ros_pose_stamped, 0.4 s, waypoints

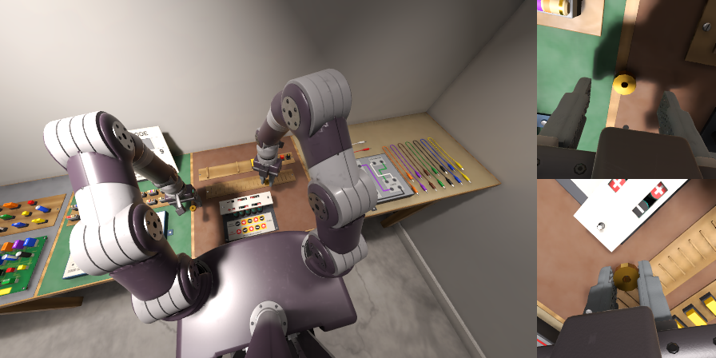R 374 -92 126, -11 3 -99, 55 84 -3, 24. L 376 241 47, -1 0 -100, 1 -100 0, 68. Base. Camera 9 -14 749, 51 -11 -85, -22 -98 0
right_pose: {position: {x: 0.3739, y: -0.0916, z: 0.1257}, orientation: {x: -0.286, y: -0.956, z: 0.000, w: 0.059}}
right_gripper: {position: 0.0243}
left_pose: {position: {x: 0.3759, y: 0.2413, z: 0.0472}, orientation: {x: -1.000, y: -0.007, z: 0.005, w: 0.000}}
left_gripper: {position: 0.0680}
base: {forward: 0.0000, left: 0.0000, turn_left: 0.000}

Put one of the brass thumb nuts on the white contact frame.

right_pose: {position: {x: 0.3261, y: -0.0814, z: 0.1208}, orientation: {x: -0.131, y: -0.988, z: -0.007, w: 0.078}}
right_gripper: {position: 0.0154}
left_pose: {position: {x: 0.3757, y: 0.2419, z: 0.0473}, orientation: {x: -1.000, y: -0.008, z: 0.004, w: 0.001}}
base: {forward: -0.0001, left: -0.0002, turn_left: 0.000}
